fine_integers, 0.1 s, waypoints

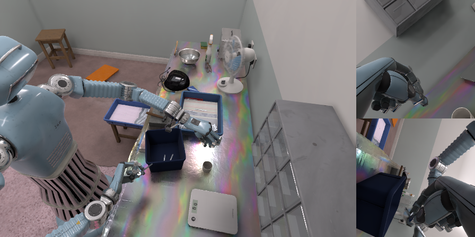R 481 -21 195, 82 41 -39, -43 90 5, 0, tips 19 76 126, 19 94 127, 6 65 80, -10 65 57, -22 63 51. L 757 186 173, 28 -7 -96, -92 26 -29, 18, tips 26 -77 127, 25 -103 127, 7 -119 127, -9 -63 65, -21 -61 57. Camera 685 -384 953, -10 67 -74, 99 17 3
48142,-2084,19525,-4051,19465,3367,0,1896,7613,12611,1920,9367,12747,622,6461,7962,-1007,6455,5748,-2166,6253,5094,75708,18597,17290,-17712,23454,-3380,1772,2561,-7677,12737,2457,-10301,12721,656,-11897,12684,-921,-6308,6473,-2069,-6078,5699

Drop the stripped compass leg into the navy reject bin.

48443,-278,19632,-2733,20671,3586,0,1817,8408,12309,1945,8464,12439,747,6436,7587,-1051,6510,5737,-2126,6164,5084,73182,22028,19859,-18350,22774,-3553,1785,2592,-7662,12752,2455,-10306,12716,652,-11828,12669,-940,-6333,6445,-2040,-6063,5681
